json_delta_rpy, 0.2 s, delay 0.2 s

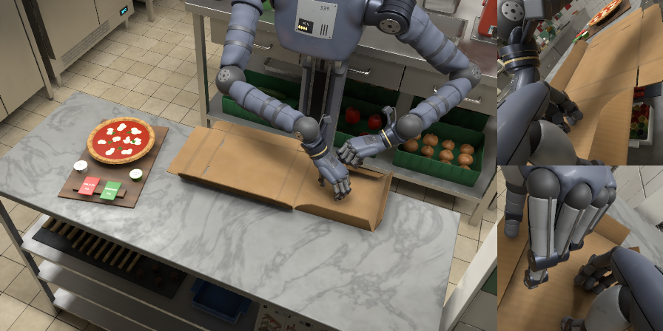R 456 197 17, 0 -1 -100, 19 98 -1, 44, tips 15 17 125, 21 75 125, 4 77 125, -12 77 122, -28 79 110. L 369 211 45, 21 -30 -93, -50 79 -37, 40, tips 18 -5 125, 15 -77 125, 6 -44 74, -10 -40 66, -21 -39 59. Base. Camera 1467 342 1149, -64 -26 -72, -39 92 1

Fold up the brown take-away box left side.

{"right": {"position": {"x": 0.8, "y": -15.6, "z": 34.5}, "rotation": {"roll": 0.1, "pitch": 0.2, "yaw": 0.7}, "grip": 0.56, "middle": {"middle_x": -0.8, "middle_y": -1.0, "middle_z": 0.4}}, "left": {"position": {"x": -15.0, "y": -44.7, "z": 1.4}, "rotation": {"roll": -2.8, "pitch": -1.6, "yaw": -1.3}, "grip": 0.35, "thumb": {"thumb_x": -2.7, "thumb_y": -14.7, "thumb_z": -0.5}}}
